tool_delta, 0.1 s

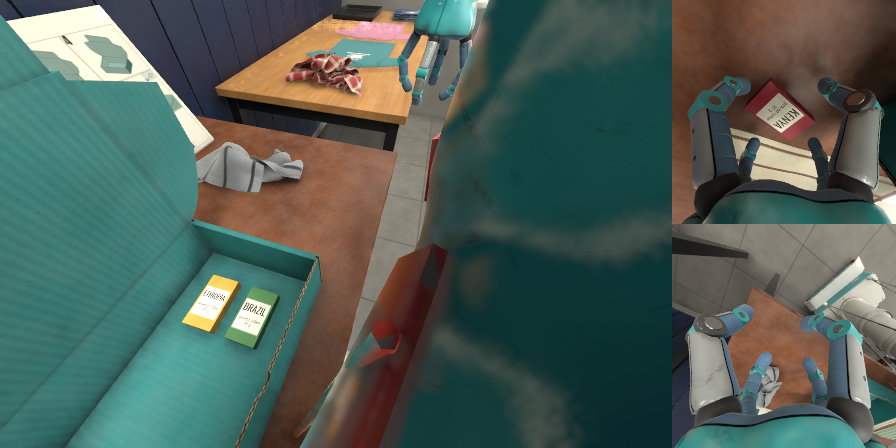R 159 165 435, -1 100 0, -52 0 -86, 78, tips 0 -49 123, 33 0 123, 0 43 123, -30 0 123. L -420 319 -42, 0 100 -1, 61 0 79, 93, tips 0 54 123, 53 0 123, 0 -53 123, -53 0 123. Base. Head -58 52. Camera 349, 0 79 61, 100 0 0

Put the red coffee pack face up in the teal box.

R499500500500500500499t500499501i500500500m500500500r500500499 L501500505500500500501t500500500i500500500m500500500r500500500 E501500
